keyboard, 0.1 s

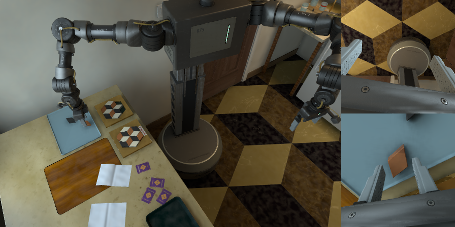R -496 1067 765, 1 100 0, -23 0 97, 44. L 580 903 611, 0 100 0, -94 0 -34, 110. Base. Camera 1108, -2 80 60, 100 2 0

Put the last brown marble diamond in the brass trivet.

R> f2
